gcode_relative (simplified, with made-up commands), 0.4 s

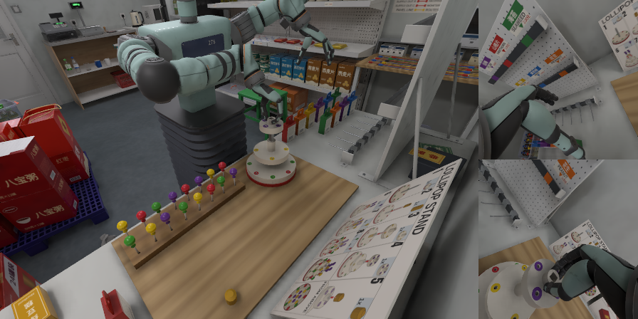R 416 -9 231, 3 -6 -100, 98 18 2, 18, tips 14 22 104, 18 54 106, 3 50 105. L 420 202 357, 0 0 -100, -87 -50 0, 81, tips 13 10 103, 18 -89 104, 3 -90 105. Base. Camera 838 -525 577, -60 52 -61, 69 72 -7

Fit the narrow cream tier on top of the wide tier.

T1 G91 G1 X0.1 Y-0.3 Z-37.3 A0.0 B0.0 C0.0 S2.2
